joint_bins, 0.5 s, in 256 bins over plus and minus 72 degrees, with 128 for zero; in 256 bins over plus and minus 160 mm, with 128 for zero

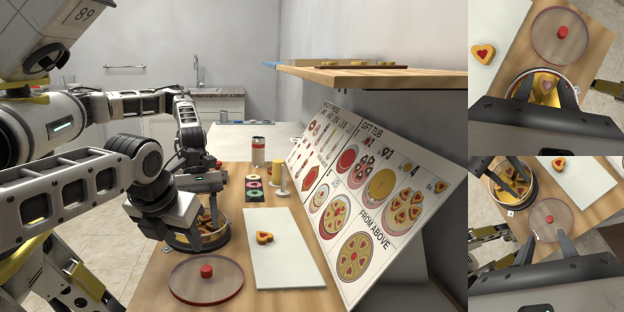R joints 93 74 -91 132 -85 61 -6, 367 -175 120, 23 45 -86, 89 -45 0, 45. L joints 92 34 -104 114 -96 48 5, 395 -3 53, 11 -48 -87, -98 -22 0, 46. Torso joints 338. Base. Camera 424 -673 424, 6 95 -29, 100 -7 0

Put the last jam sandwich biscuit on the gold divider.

128 128 128 128 128 128 128 105 134 96 130 71 150 160 123 121 128 128 128 128
